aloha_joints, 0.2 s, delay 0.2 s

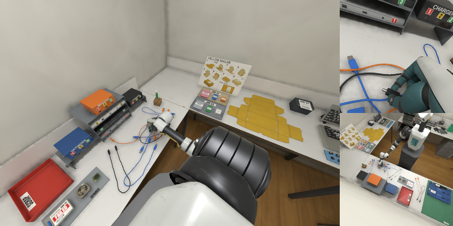R joints -2 23 97 27 -55 18, 452 -330 39, 5 26 -97, 98 -19 0, 0, tips 15 36 124, 16 57 126, 7 45 63, -10 43 56, -22 42 51. Torso joints 448. Base. Head -50 48. Camera 41 -65 748, 43 -51 -75, -77 -64 0
[-0.034, 0.405, 1.689, 0.476, -0.957, 0.309, 0.00, 0.015, 0.036, 0.124, 0.016, 0.057, 0.126, 0.007, 0.045, 0.063, -0.010, 0.043, 0.056, -0.022, 0.042, 0.051, 0.448, 0.000, 0.000, 0.000, -0.871, 0.838]

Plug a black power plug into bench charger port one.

[-0.012, 0.322, 1.623, 0.288, -0.922, 0.466, 0.00, 0.018, 0.056, 0.116, 0.019, 0.038, 0.118, 0.007, 0.045, 0.063, -0.010, 0.044, 0.055, -0.022, 0.042, 0.051, 0.448, 0.000, 0.000, 0.000, -0.868, 0.839]
